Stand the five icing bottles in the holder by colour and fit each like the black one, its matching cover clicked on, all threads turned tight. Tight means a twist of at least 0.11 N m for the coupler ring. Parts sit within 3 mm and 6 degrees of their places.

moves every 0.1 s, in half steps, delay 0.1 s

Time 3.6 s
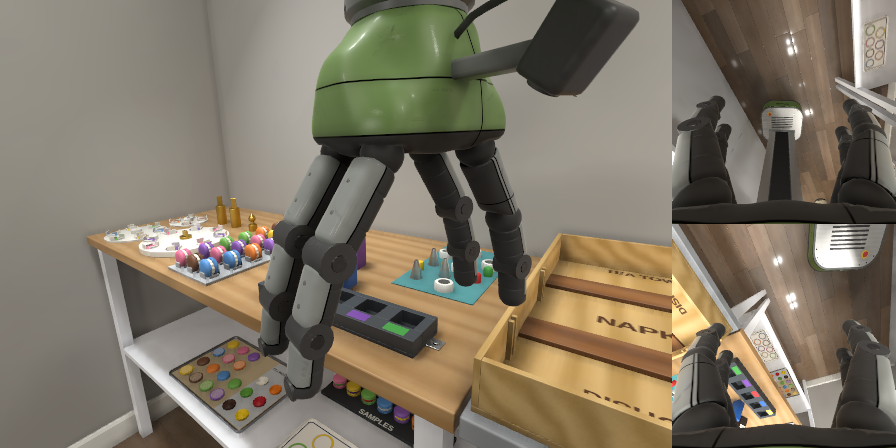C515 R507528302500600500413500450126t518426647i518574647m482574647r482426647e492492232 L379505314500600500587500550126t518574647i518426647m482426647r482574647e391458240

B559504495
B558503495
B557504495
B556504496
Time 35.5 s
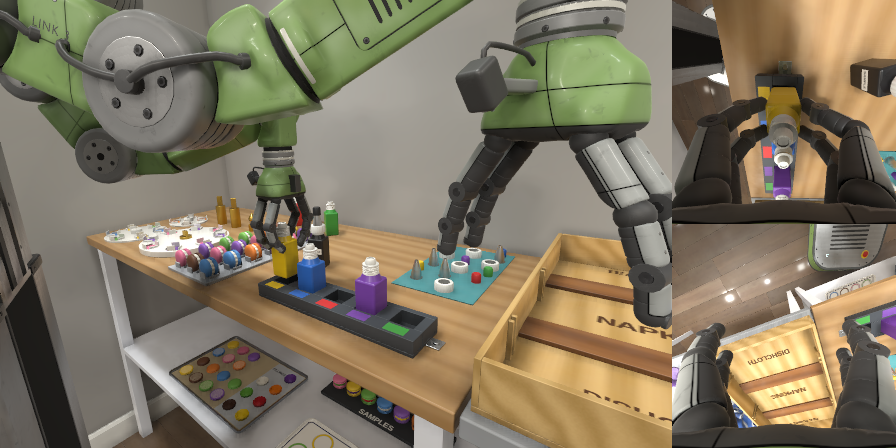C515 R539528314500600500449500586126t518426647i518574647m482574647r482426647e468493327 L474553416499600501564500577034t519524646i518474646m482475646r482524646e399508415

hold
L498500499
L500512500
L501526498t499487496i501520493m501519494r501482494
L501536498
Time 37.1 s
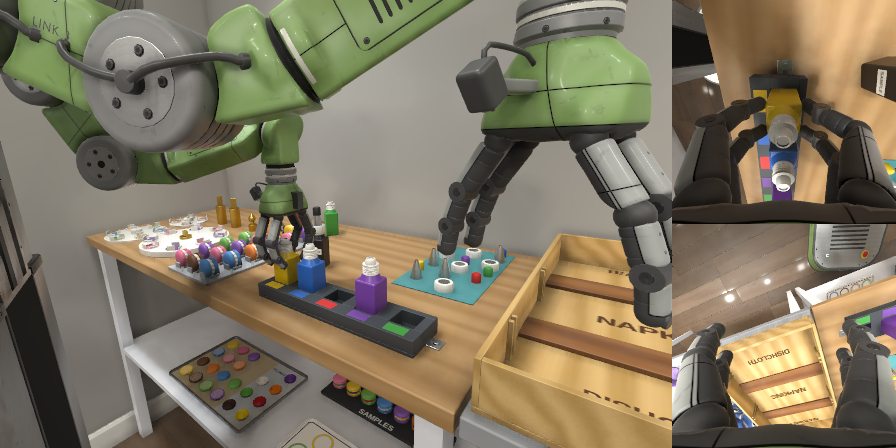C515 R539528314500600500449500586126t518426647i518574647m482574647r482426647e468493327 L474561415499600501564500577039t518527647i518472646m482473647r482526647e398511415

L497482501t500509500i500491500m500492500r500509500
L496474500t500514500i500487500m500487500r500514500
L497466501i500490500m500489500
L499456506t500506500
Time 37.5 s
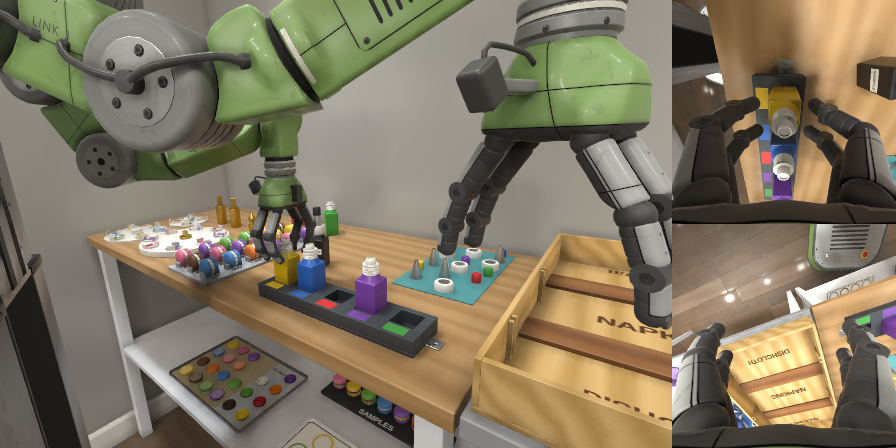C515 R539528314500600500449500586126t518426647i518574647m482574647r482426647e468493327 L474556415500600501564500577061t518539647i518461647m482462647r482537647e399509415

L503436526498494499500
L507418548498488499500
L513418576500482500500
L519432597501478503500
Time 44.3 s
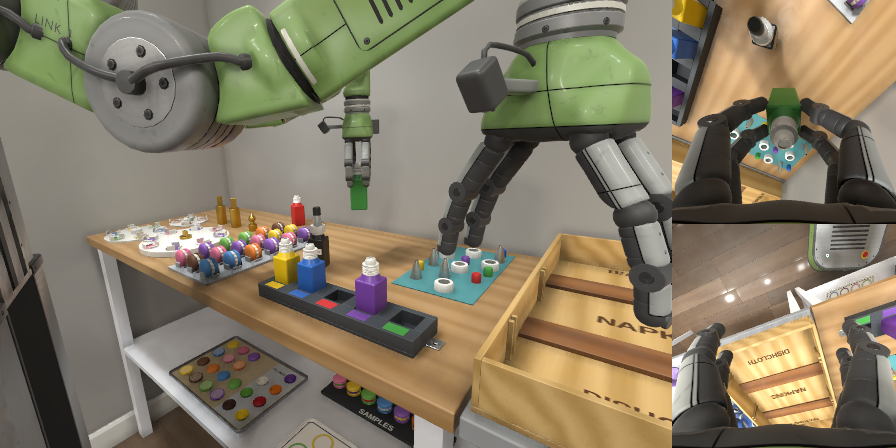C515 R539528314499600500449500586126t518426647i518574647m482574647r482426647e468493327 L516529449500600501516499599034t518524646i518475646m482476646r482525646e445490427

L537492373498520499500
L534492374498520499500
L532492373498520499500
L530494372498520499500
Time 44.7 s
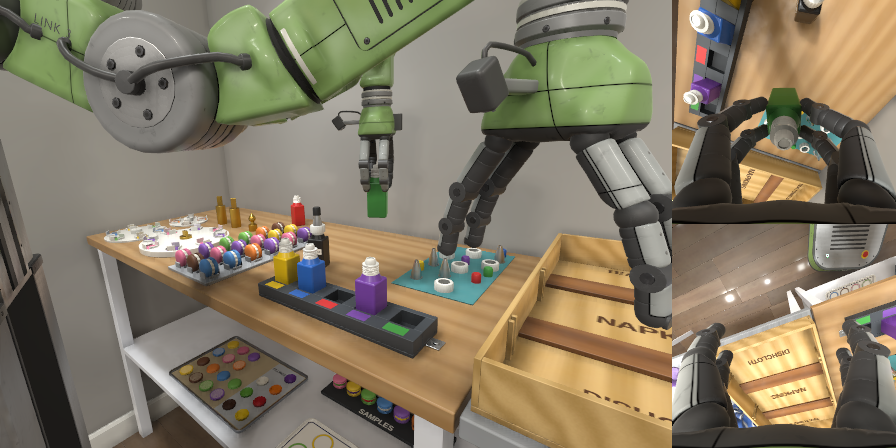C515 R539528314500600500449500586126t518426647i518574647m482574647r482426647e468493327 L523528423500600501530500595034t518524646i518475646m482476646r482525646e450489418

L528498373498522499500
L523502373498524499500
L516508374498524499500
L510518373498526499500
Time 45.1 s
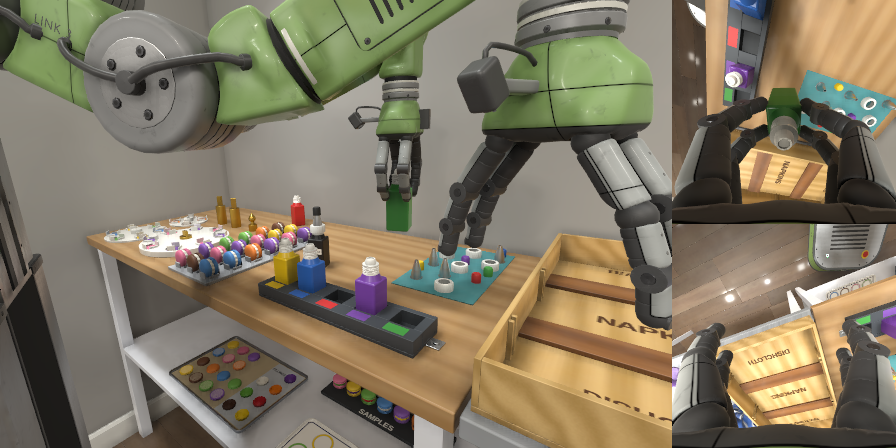C515 R539528313500600500449500586126t518426647i518574647m482574647r482426647e468493327 L529529396499600500545500589034t518524646i518475646m482476646r482525646e456488407

L496538384498528499500
L484558398498528499500
L479582427498522499500
L479592456498516499500
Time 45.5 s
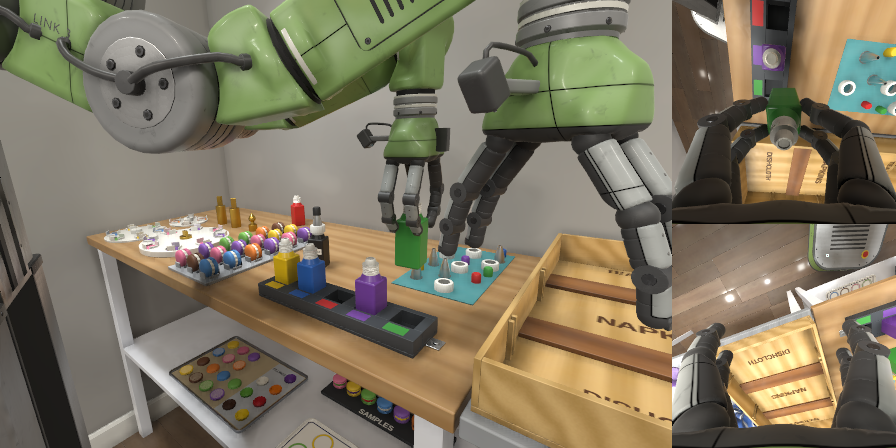C515 R539528313500600500449500586126t518426647i518574647m482574647r482426647e468493327 L528540375499600501561500579034t518524646i518475646m482476646r482525646e456493397

L485580481
L491554496499504497500
L496528503
L496512503
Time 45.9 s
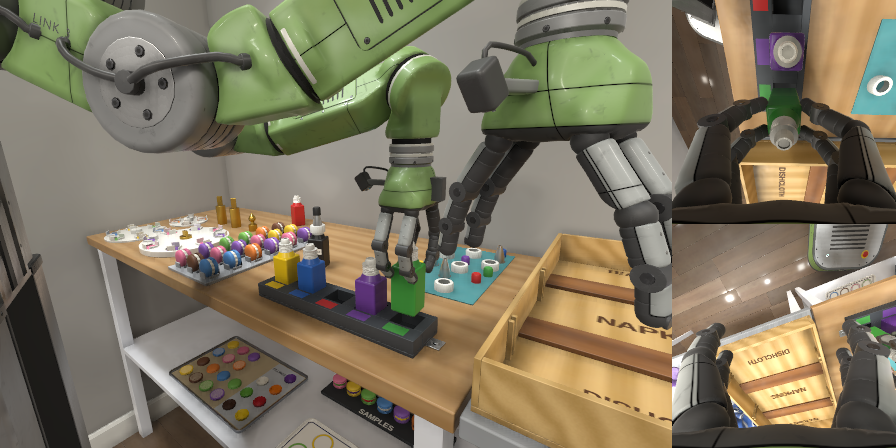C515 R539528314499600500449500586126t518426647i518574647m482574647r482426647e468493327 L526553372500600500564500576034t518524646i518475646m482476646r482525646e454498397

hold
hold
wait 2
L496498503
L496498504
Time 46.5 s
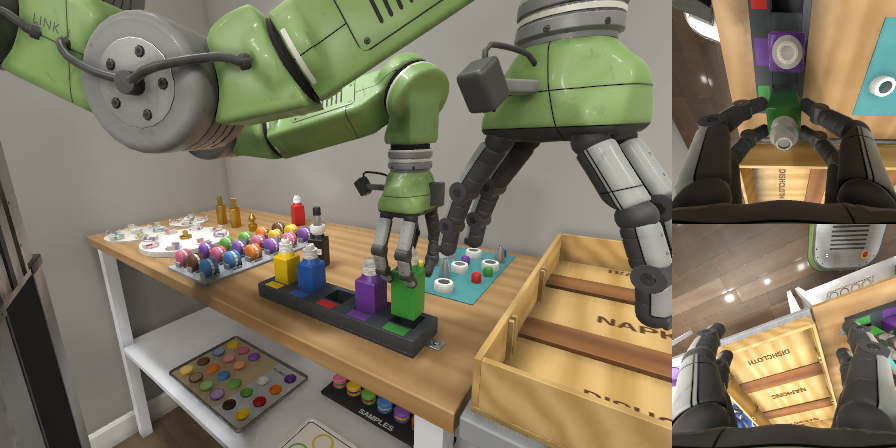C515 R539528313499600500449500586126t518426647i518574647m482574647r482426647e468493327 L526553372500600500564500576034t518524646i518475646m482476646r482525646e453498397

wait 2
L497498501
hold
L497500501
L498506499
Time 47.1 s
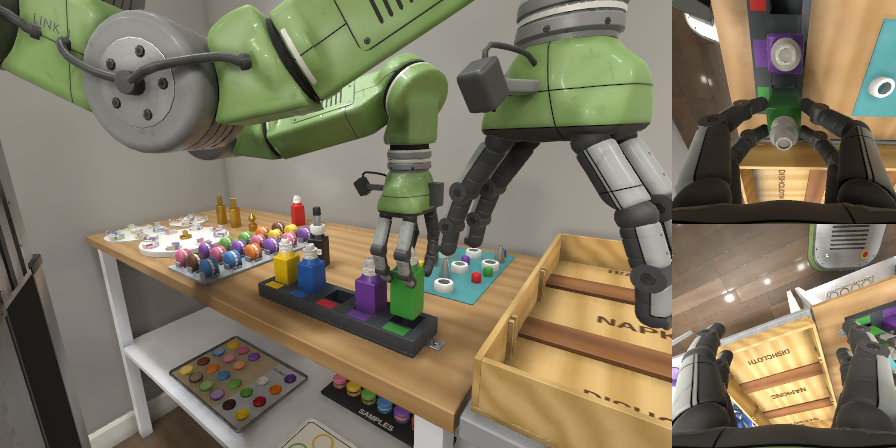C515 R539528313499600500449500586126t518426647i518574647m482574647r482426647e468493327 L526553372500600500564500577034t518524646i518475646m482476646r482525646e453498397

L497514496497498501500
L496522498
L497528501
L497526501
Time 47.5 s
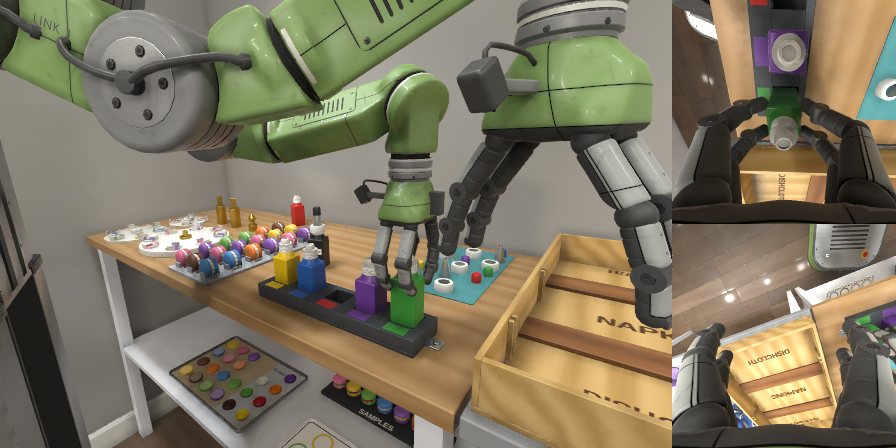C515 R539528314499600500449500586126t518426647i518574647m482574647r482426647e468493327 L526558372499600499564501577034t518524646i518475646m482476646r482525646e453499397

L498522499
L498512499
L496506500
hold
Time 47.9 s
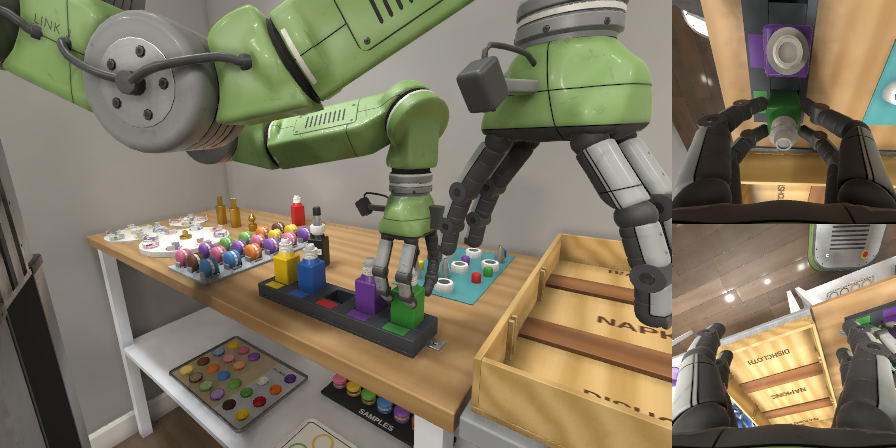C515 R539528314500600500449500586126t518426647i518574647m482574647r482426647e468493327 L526561372499600499564501577034t518524646i518475646m482476646r482525646e453500397

hold
L498500499500500500500
hold
hold
Lt500490497i500515496m500514496r500485496
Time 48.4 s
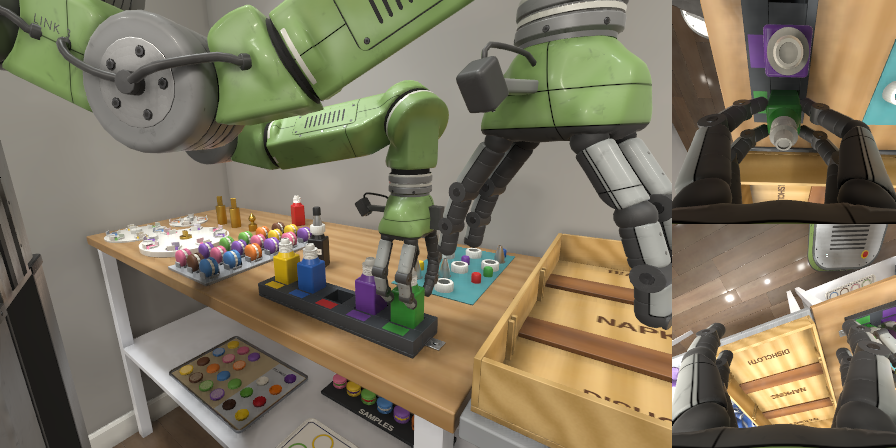C515 R539528314499600500449500586126t518426647i518574647m482574647r482426647e468493327 L526561372499600500564501577035t518525646i518474647m482475647r482526647e453500397

L497498501t500497499i500505499m500505499r500495499
Lt500501500i500499500m500499500r500501500
L497498501t500501500i500499500m500499500r500501500
L497496501t500501500i500498500m500498500r500501500
L497492501t500502500i500498500m500498500r500502500
L497482501t500505500i500495500m500494500r500505500
L497472501t500512500i500489500m500489500r500511500
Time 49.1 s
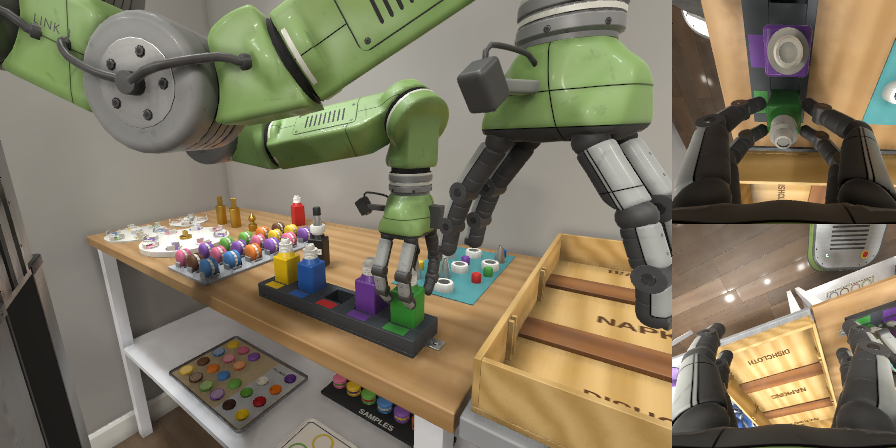C515 R539528313499600500449500586126t518426647i518574647m482574647r482426647e468493327 L526560372499600499564501577040t518528646i518471647m482472647r482528647e453500397

L496462503t500512500i500489500m500488500r500511500
L495452511
L487432536501502503500
L477416564503504504500i500498500r500502500
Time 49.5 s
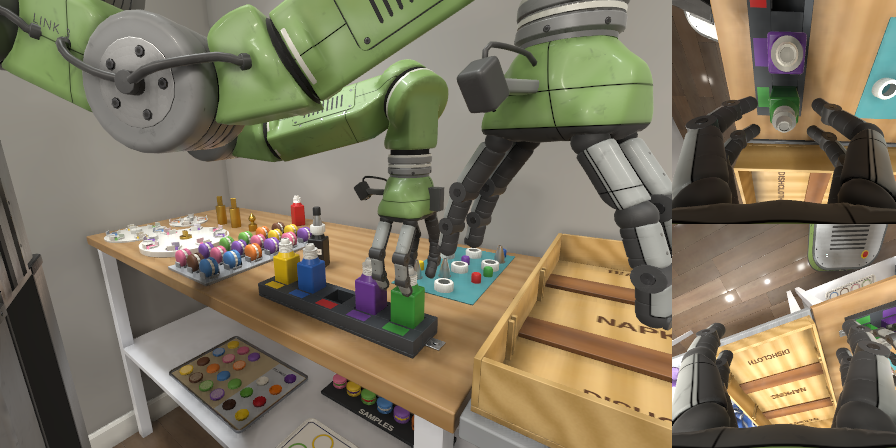C515 R539528313499600500449500586126t518426647i518574647m482574647r482426647e468493327 L526552373499600499564501577063t518540647i518461647m482461647r482539647e453498399

L468418591504506504500
L461436610504508504500
L455454621505508507500
L455466625505508507500
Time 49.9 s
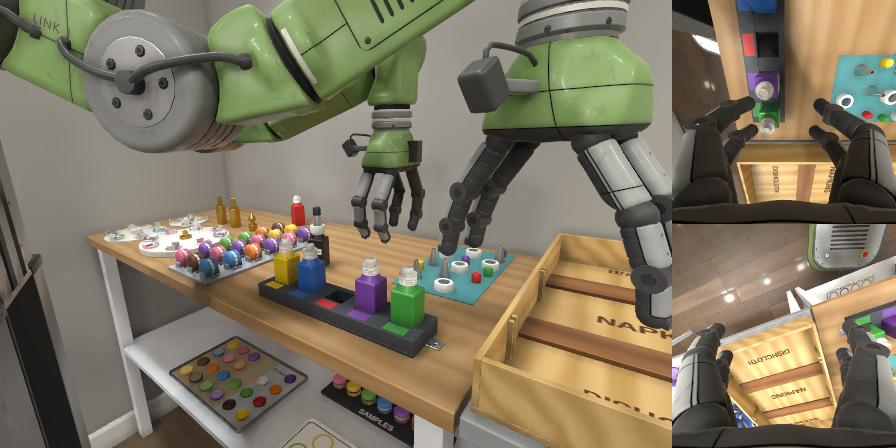C515 R539528314499600500449500586126t518426647i518574647m482574647r482426647e468493327 L519537393498600501567501574065t518540647i518460647m482460647r482540647e446495407

L456476628507508508500
L455484630508510506500
L453490629508510506500
L453492631508508506500
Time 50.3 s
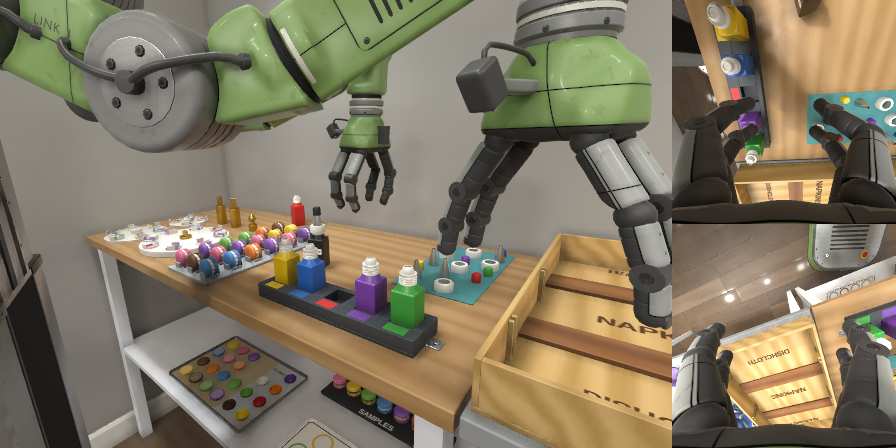C515 R539528314499600500449500586126t518426647i518574647m482574647r482426647e468493327 L510532418494600505572501569065t518540647i518460647m482460647r482540647e439491416

L454496631508508506500
L453500633508510506500
L453502631506510505500
L453504631506508505500
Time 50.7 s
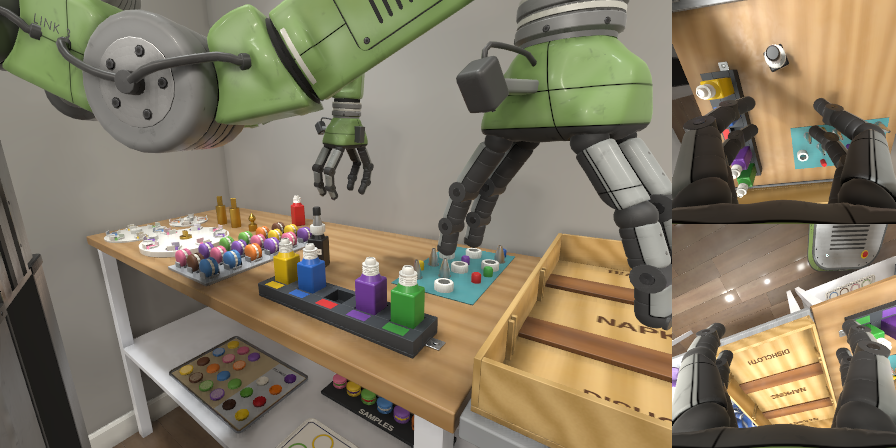C515 R539528314499600500449500586126t518426647i518574647m482574647r482426647e468493327 L501532445491599510576501565065t518540647i518460647m482460647r482540647e434489423

L454506631508508506500
L454506631508510506500
L453506631509510504500
L453508631509510504500
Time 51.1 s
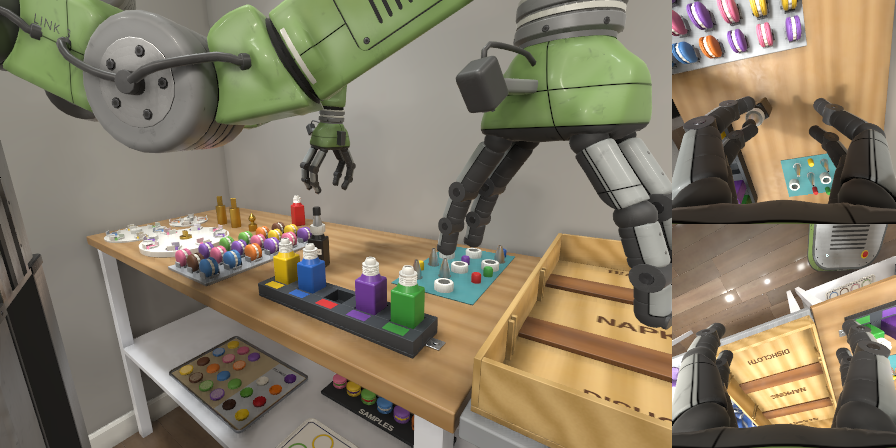C515 R539528314500600500449500586126t518426647i518574647m482574647r482426647e468493327 L492533472488598514580501560065t518540647i518460647m482460647r482540647e432489430

L453510629507508504500
L453510629507508504500
L453510629509510504500
L453510629509510504500
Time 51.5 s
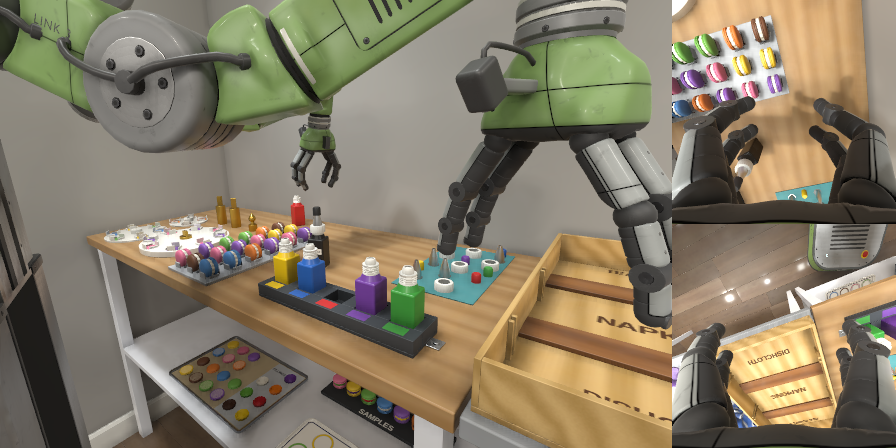C515 R539528314500600500449500586126t518426647i518574647m482574647r482426647e468493327 L483535498486597519583501555065t518540647i518460647m482460647r482540647e433489440

L454512631510510503500
L455514630508510502500
L454516627508508502500
L454518627510508503500
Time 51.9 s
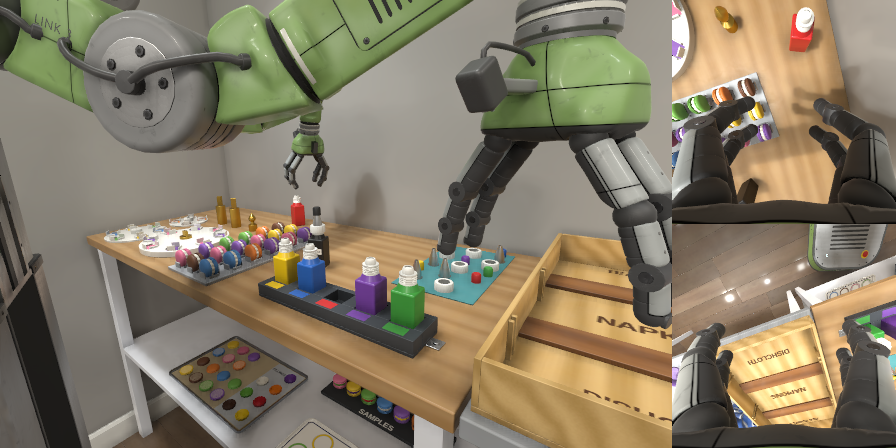C515 R539528314500600500449500586126t518426647i518574647m482574647r482426647e468493327 L474538525485596524587501549065t518540647i518460647m482460647r482540647e434488453

L455524621510508503500
L461526608508508502500
L471528580506506501500
L482524549504504500500
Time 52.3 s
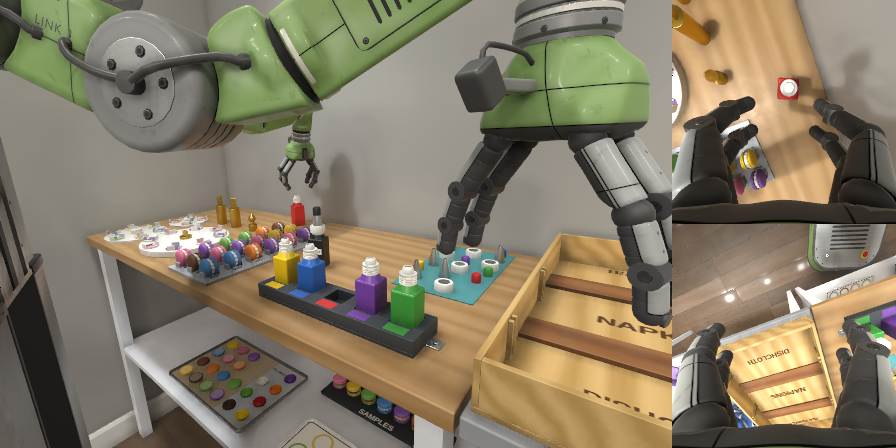C515 R539528314500600500449500586126t518426647i518574647m482574647r482426647e468493327 L466543548484595529589501545065t518540647i518460647m482460647r482540647e434485466

L492516521
L497508505503502499500
L498502499
Le498472499
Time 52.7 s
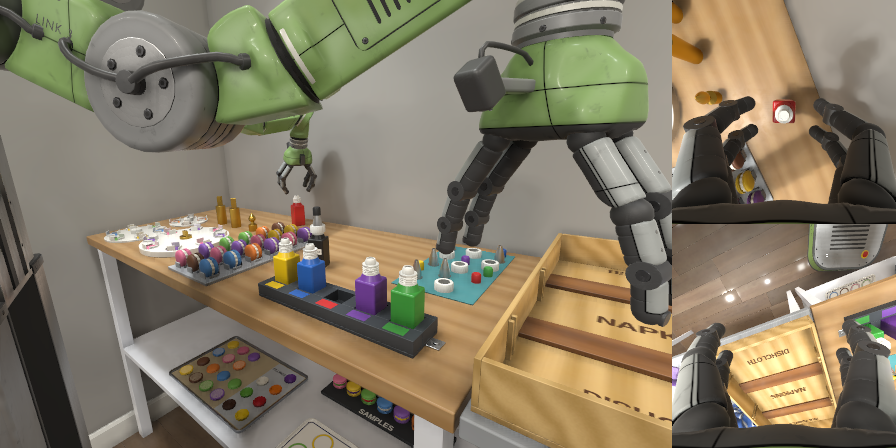C515 R539528314500600500449500586126t518426647i518574647m482574647r482426647e468493327 L464546553485594530590501544065t518540647i518460647m482460647r482540647e434485467

Le501470498
hold
hold
L500510496t500497500i500503500m500503500r500497500
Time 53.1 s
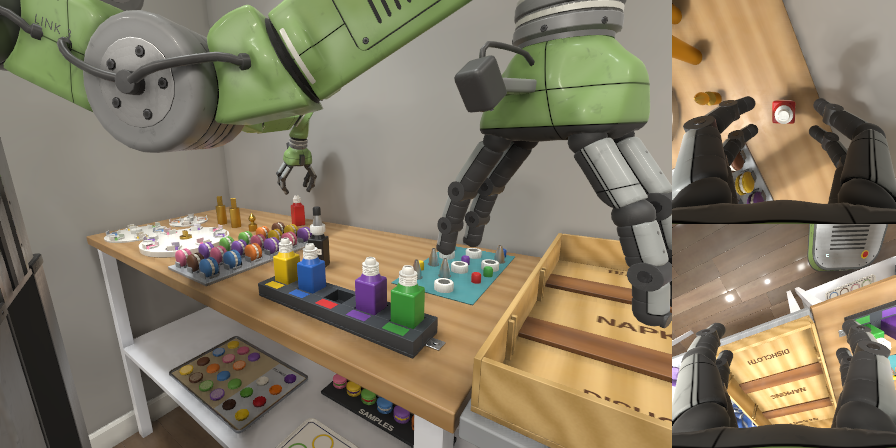C515 R539528314500600500449500586126t518426647i518574647m482574647r482426647e468493327 L464546553485594530590500544065t518540647i518460647m482460647r482540647e434483467

L500522496503498499500t500495500i500505500m500505500r500495500
L499538493t500495500
L500546496500498500500t500495500i500505500m500505500r500495500
L500554496t500495500i500505500m500505500r500495500
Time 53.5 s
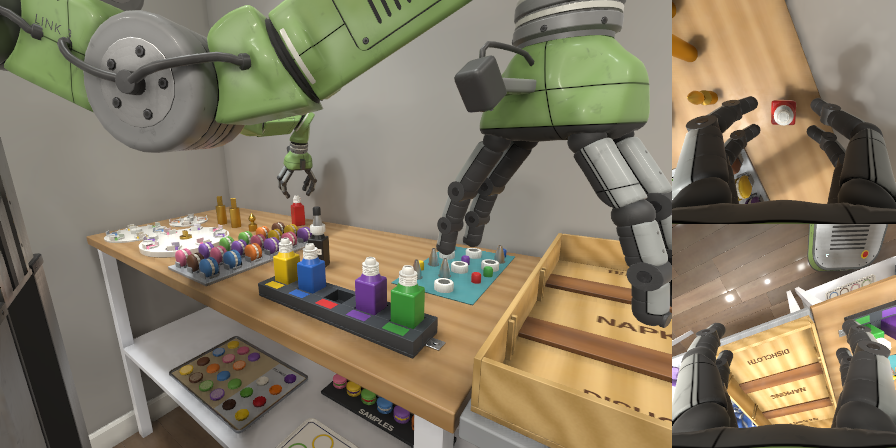C515 R539528314500600500449500586126t518426647i518574647m482574647r482426647e468493327 L464552552485594531590500544056t518536647i518464647m482464647r482536647e434485467

L499550497t500495500i500505500m500505500r500495500
L499542497t500495500i500505500m500505500r500495500
L499532497t500495500i500505500m500505500r500495500
L498520499t500495500i500505500m500505500r500495500
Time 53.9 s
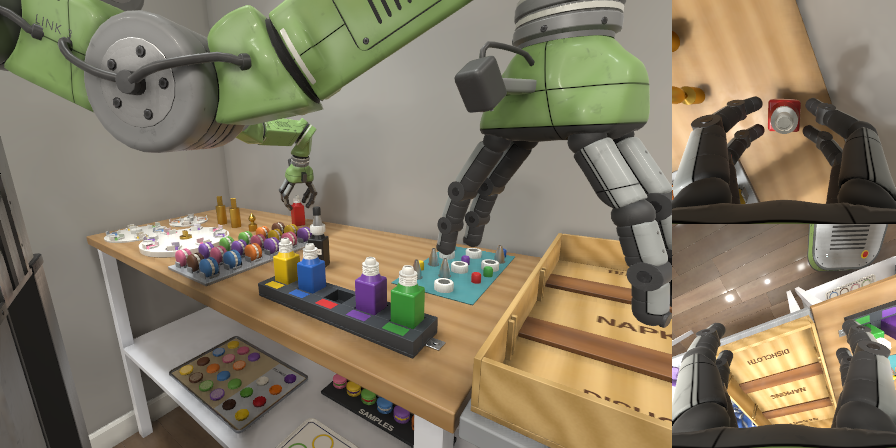C515 R539528314500600500449500586126t518426647i518574647m482574647r482426647e468493327 L465562552484594530589500545045t518530647i518469647m482469647r482531647e435487468

L497512496t500495500i500505500m500505500r500495500
L497504496t500495500i500505500m500505500r500495500
Lt500501500i500501500m500501500r500498500
Lt500495499i500508498m500508498r500492498
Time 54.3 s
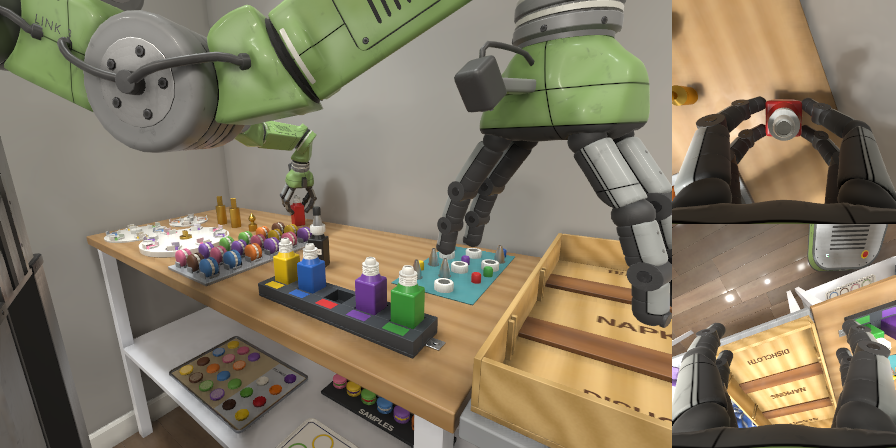C515 R539528314500600500449500586126t518426647i518574647m482574647r482426647e468493327 L464564552484594531589500545037t518526647i518473647m482473647r482527647e435488468

Lt500489496i500516495m500515495r500485495
L498500499t500484495i500521493m500521493r500479493
Lt500486495
hold
hold
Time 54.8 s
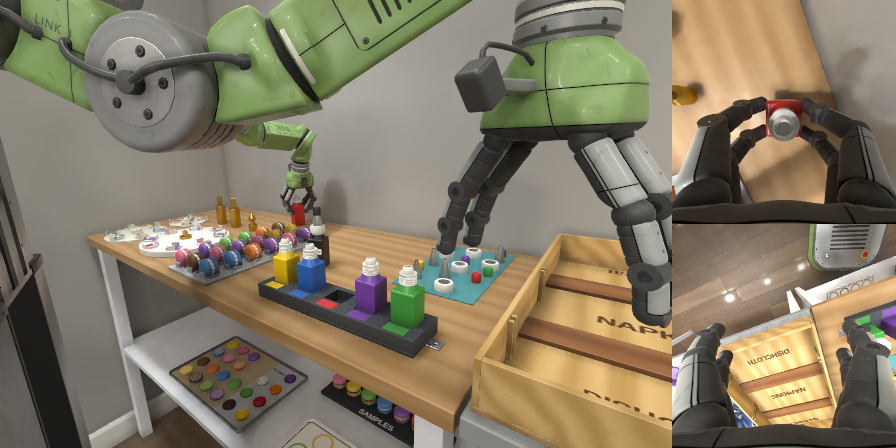C515 R539528314500600500449500586126t518426647i518574647m482574647r482426647e468493327 L464565552484594530589500545034t519524646i518475646m482475646r482525646e435488468

hold
hold
L500498496
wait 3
Rt500505500i500495500m500495500r500505500e502502501 L497480496e499490497
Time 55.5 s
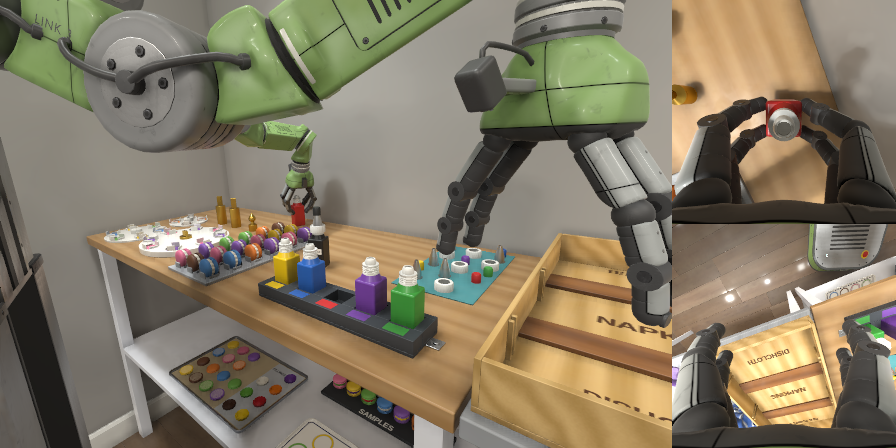C515 R539528314500600500449500586126t518426647i518574647m482574647r482426647e468493327 L465565552484594530589500545034t519524646i518475646m482475646r482525646e435488468

Rt500511500i500489500m500489500r500511500 L497456496
Rt500512500i500489500m500489500r500511500 L498418499
Rt500510499i500489499m500489499r500511499 L499394497
Rt500507500i500489500m500489500r500511500 L504386491
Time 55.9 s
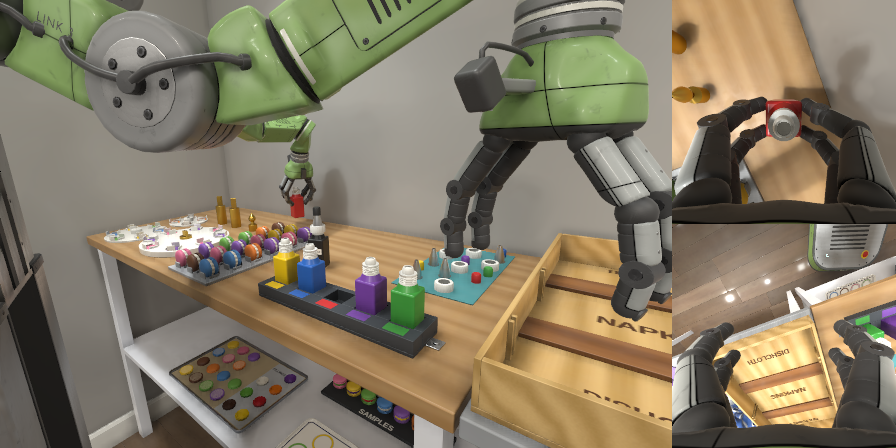C515 R539528314500600500449500586106t518439647i518561647m482561647r482439647e468493327 L465551552485594531589500545034t519524646i518475646m482475646r482525646e434484466

Rt500505500i500489500m500489500r500511500 L513402475500498500500
Rt500505500i500488500m500488500r500512500 L531426446500494500500
Rt500506500i500489500m500489500r500511500 L550448418500492500500
Rt500507500i500489500m500489500r500511500 L558470393499490502500
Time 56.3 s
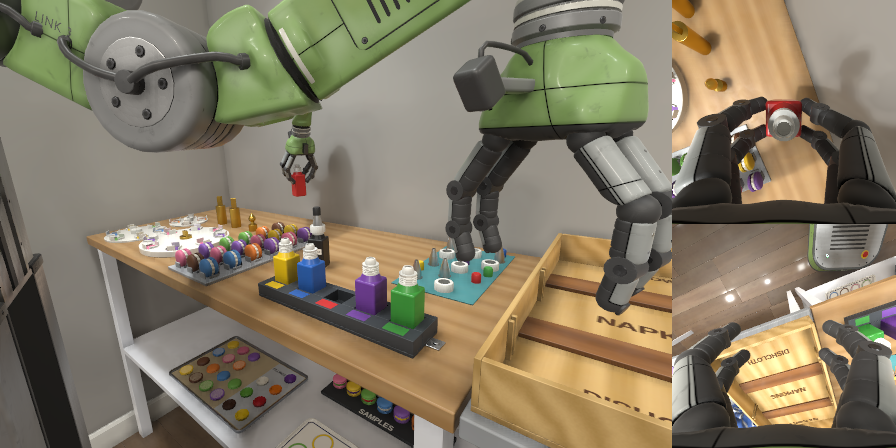C515 R538528314500600500449500586086t518446647i518548647m482548647r482452647e468493327 L470535542484594531588499547034t519524646i518475646m482475646r482525646e435482460

Rt500508500i500488500m500488500r500512500 L560480380499490502500
Rt500509500i500488500m500488500r500512500 L555488376499490502500
Rt500509500i500488500m500488500r500512500 L551490376500492500500
Rt500509500i500488500m500488500r500512500 L547492374498492499500
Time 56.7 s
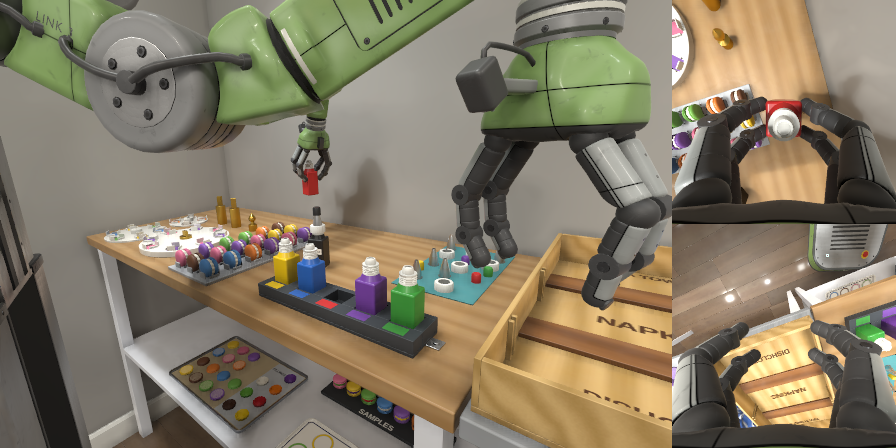C515 R539528314499600500449500586062t518456647i518534647m482534647r482466647e468493327 L482532518482594530585499553034t519524646i518475646m482475646r482525646e437484447

Rt500510500i500489500m500489500r500511500 L544494372498492499500
Rt500512500i500494500m500494500r500506500 L542494371497490501500
Rt500512500i500496500m500496500r500504500 L540494370499490502500
Rt500505500 L538492371499492502500
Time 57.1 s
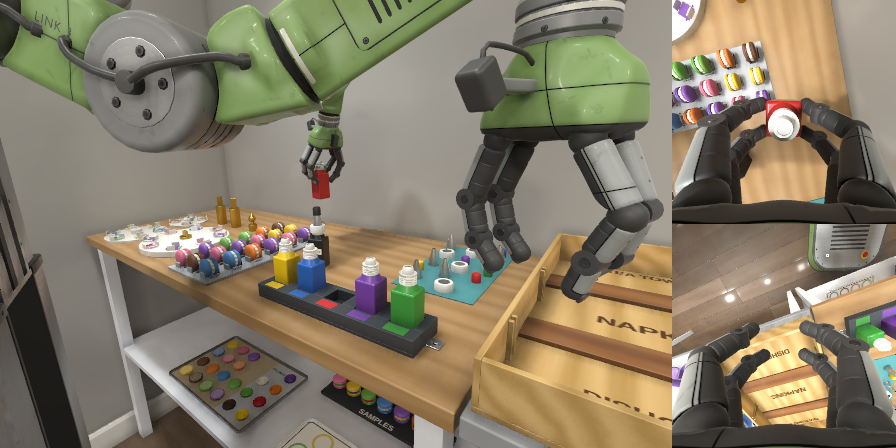C515 R539528314500600500449500586039t518470647i518525647m482525647r482475647e468493327 L491531492480594529581499558034t519524646i518475646m482475646r482525646e438485435

Rt500510497i500482494m500482494r500518494 L536492370498492499500
Rt500503500i500499500m500499500r500501500 L532492369498492499500
Rt500506499i500493498m500493498r500507498 L530494368497492501500
Rt500500501i500508502m500508502r500492502 L526494368497492501500
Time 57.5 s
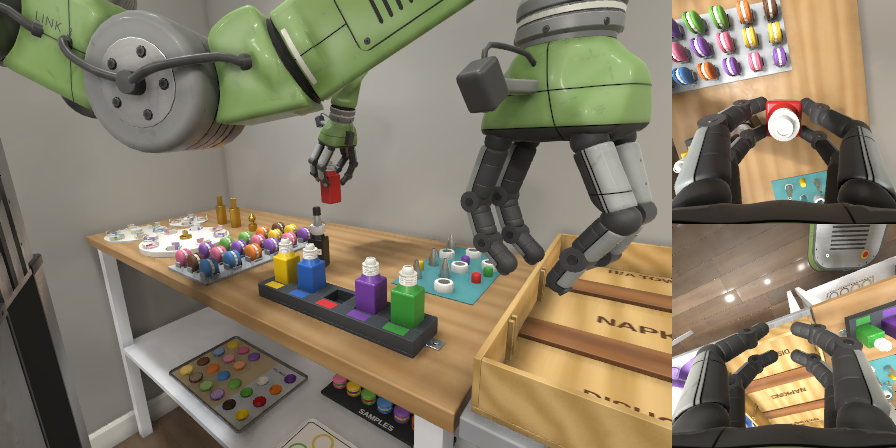C515 R539528314499600500449500586026t518476646i518518645m482518645r482482645e468493327 L498530465479594528578499562034t519524646i518475646m482475646r482525646e439484426

L525496369500492500500
L522498368500490500500
Ri500503501m500503501r500497501 L520498367498490499500
L513500366498490499500
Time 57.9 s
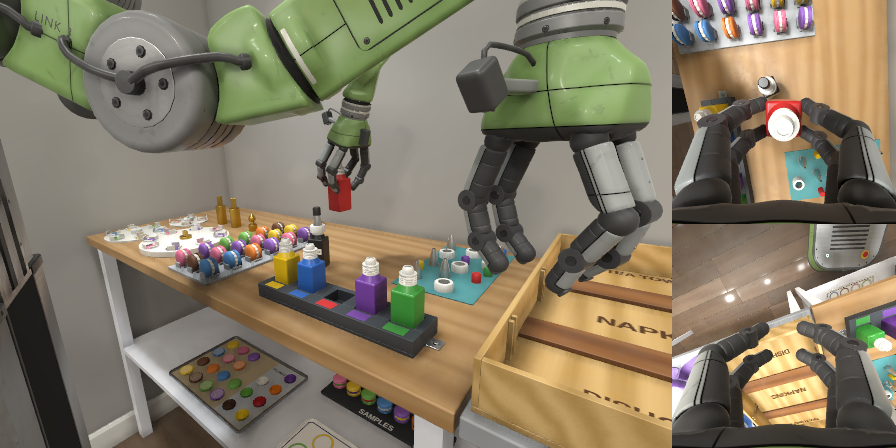C515 R539528314499600500449500586030t518476646i518523646m482523646r482477646e468493327 L503529439477594527574499567034t519524646i518475646m482475646r482525646e441481417

L509506366497492501500
L502512367497490501500
L497520371498488499500
L487538379498488499500
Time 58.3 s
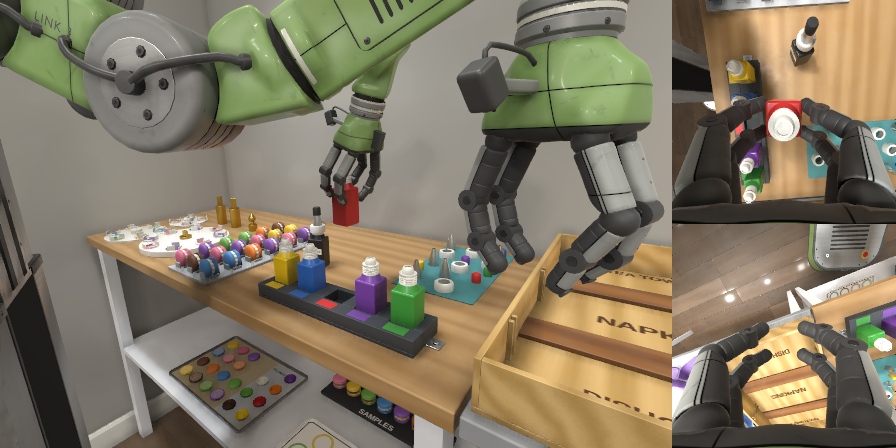C515 R539528313499600500449500586031t518476646i518523647m482523647r482477647e468493327 L505532411475594525569499572034t519524646i518475646m482475646r482525646e444480408

L478558393498488499500
L474580422498490499500
L477592453498494499500
L484580479
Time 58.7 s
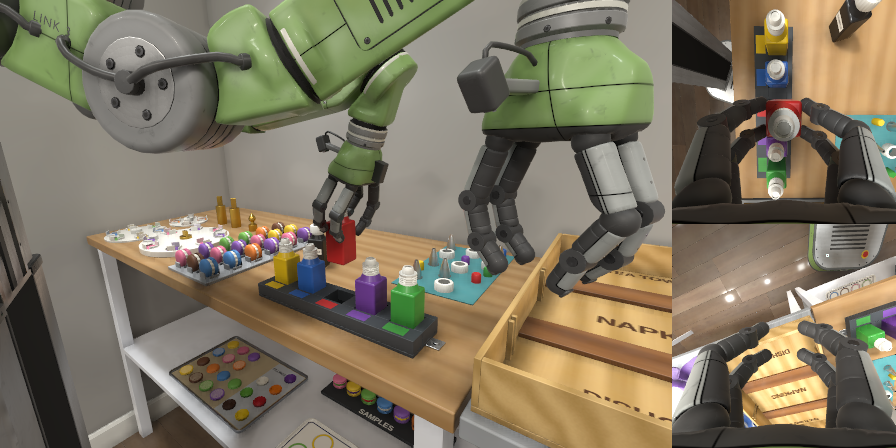C515 R539528313500600500449500586031t518476646i518523647m482523647r482477647e468493327 L501547394474594523565499576034t519524646i518475646m482475646r482525646e443491402

L490556493498498499500
L496530498
L497512501
hold
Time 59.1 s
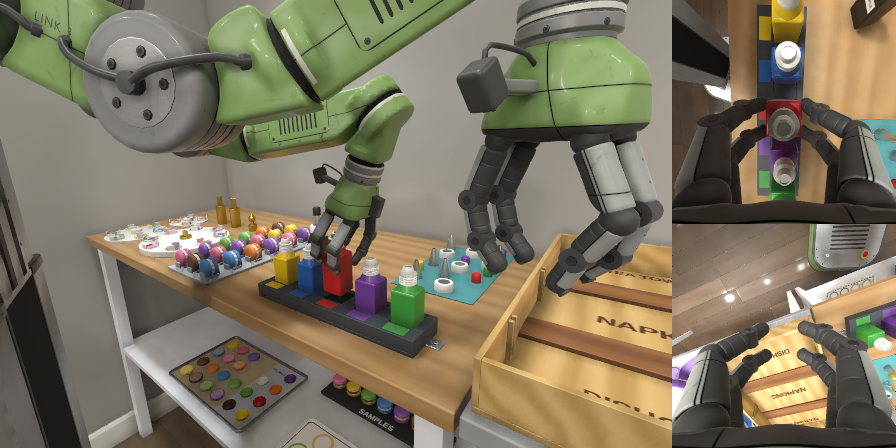C515 R539528314499600500449500586031t518476646i518523647m482523647r482477647e468493327 L500555393474594522564500577034t519524646i518475646m482475646r482525646e443498402

L496500500
hold
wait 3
R495498502 L496498503
R495496502
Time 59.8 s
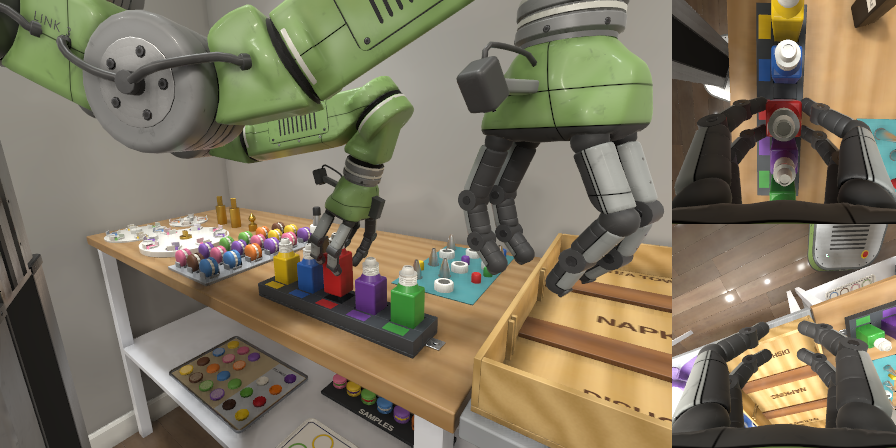C515 R539528314499600500449500586031t518476646i518523647m482523647r482477647e468493327 L500555393474594522564500577034t519524646i518475646m482475646r482525646e443498402

L496498503
hold
hold
hold
L497514501499500502500
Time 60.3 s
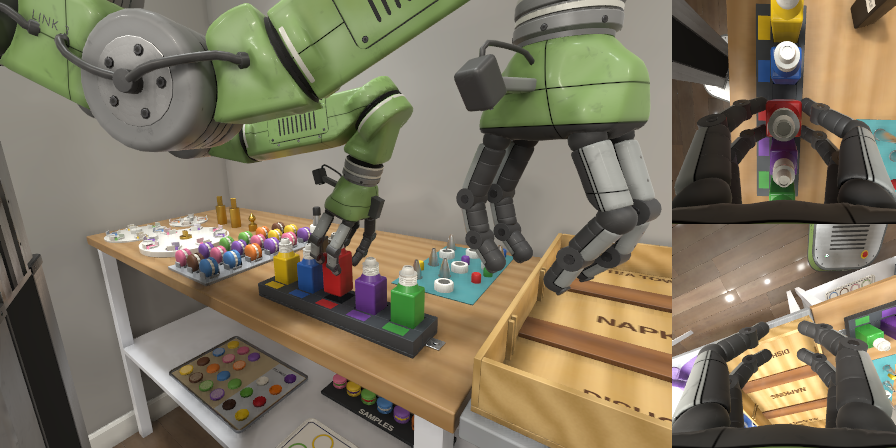C515 R539528314500600500449500586031t518476646i518523647m482523647r482477647e468493327 L500555394474594522564500577034t519524646i518475646m482475646r482525646e443498402

L500528500e506508501
L500536500e504510500
L500534500
L495524502
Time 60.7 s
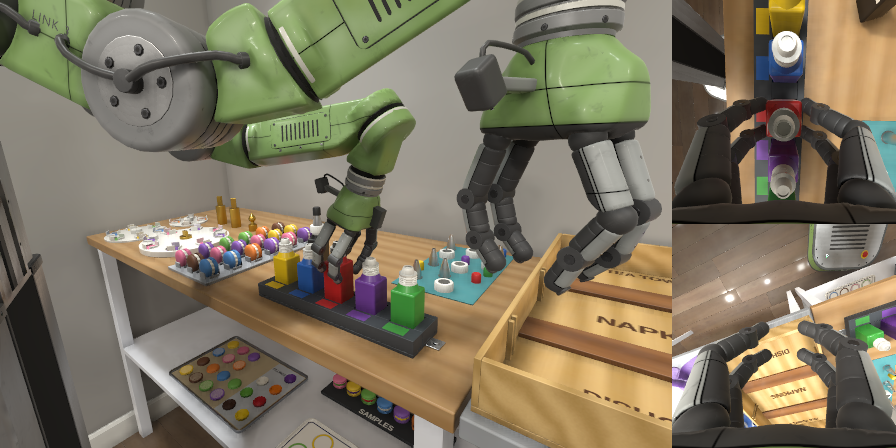C515 R539528314499600500449500586031t518476646i518523647m482523647r482477647e468493327 L500561393473594522564501577034t519524646i518475646m482475646r482525646e444500402

L497508501
hold
hold
hold
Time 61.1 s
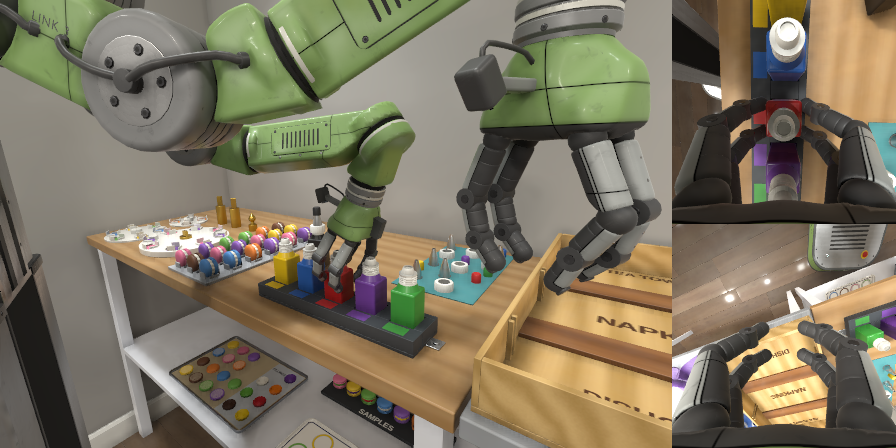C515 R538527314500600500449500586031t518476646i518523647m482523647r482477647e468493327 L500563393473594522564500577034t519524646i518475646m482475646r482525646e443501402

Lt500490497i500515496m500515496r500486496
L497498501t500497499i500505499m500505499r500495499
Lt500501500i500499500m500499500r500501500
R496498503500498500500 L497498501t500501500i500499500m500499500r500501500
R499500515500492500500 L497496501t500501500i500498500m500498500r500501500
R505504534500480500500e499496506 L497492501t500502500i500498500m500498500r500502500
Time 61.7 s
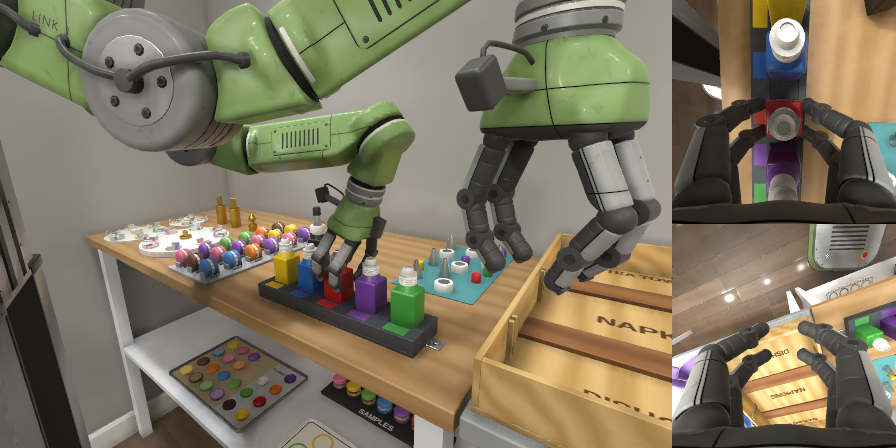C515 R539528315499600500447500585031t518476646i518523647m482523647r482477647e468493327 L500563393473594522564500577038t519527646i518472647m482473646r482527646e443501402

R514510565500462500500e504498511 L497484501t500506500i500495500m500495500r500506500
R521514593501444498500e510502516 L497472501t500508500i500493500m500493500r500508500e502492501
R520518613501432498500 L496464503t500506500i500495500r500506500
R520518622501428498500 L496450507498498499500
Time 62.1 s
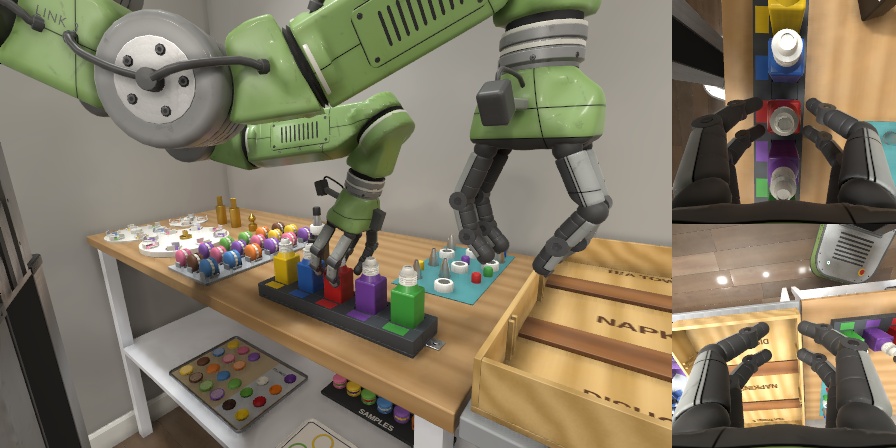C515 R543531332499600500420500561031t518476646i518523647m482523647r482477647e470493330 L500558394473594522564500577051t519534646i518467646m482467646r482533646e443499402

R515518626500426500500 L493424523497490496500
R512520629501424498500 L488402546495482493500
R506520631503422499500 L480404580491470487500
R503520629503422499500 L474420606488462483500
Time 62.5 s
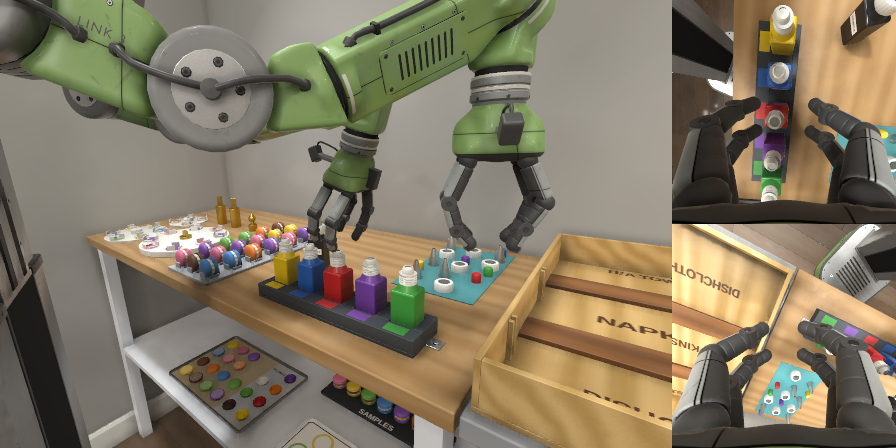C515 R546535358499600499401499511031t518476646i518523647m482523647r482477647e475494336 L499541402477596515554500584052t519534646i518466646m482466646r482534646e438489408

R498518629503422499500e525490539 L472442623488454479500
R495520627501424498500 L471460629490452475500
R490522627503424499500 L470478626494452477500
R487526625503424499500 L472492614496456478500
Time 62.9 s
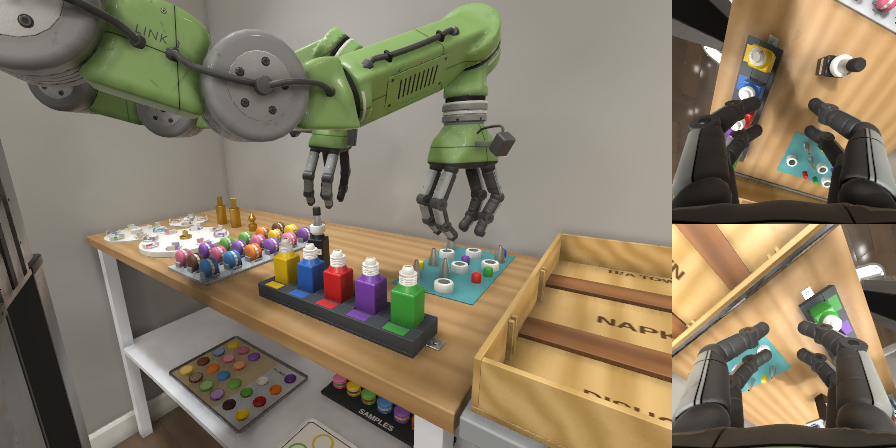C515 R545540384499600499409499458031t518476646i518523647m482523647r482477647e481492346 L494532427491600502524501597052t519534646i518466646m482466646r482534646e426491417

R484530622503424499500 L481506582499468484500
R480536620503426499500 L487518549500482491500
R475542617503428499500 L494516521502492496500
R473548612504430497500 L497508505
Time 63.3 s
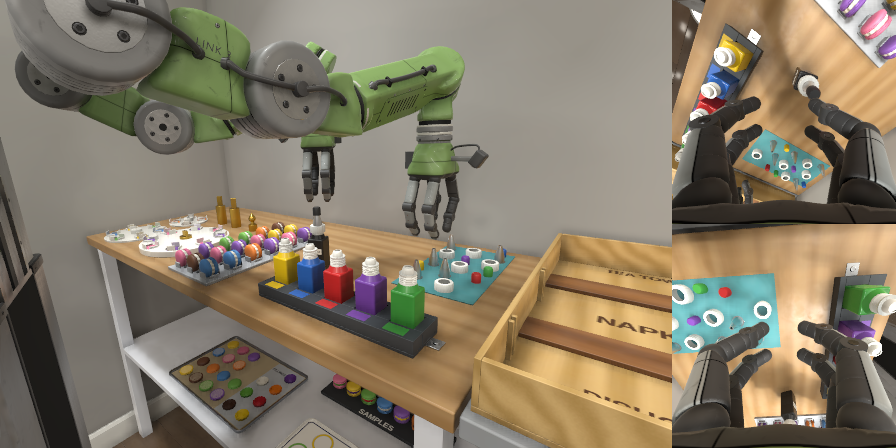C515 R541548409499600498443498418031t518476646i518523647m482523647r482477647e485491358 L491534439499600499509501600052t519534646i518466646m482466646r482534646e422497420

R474556597503440499500 L498502499
R478562576503452499500
R486554547503470499500
R491544522503486499500
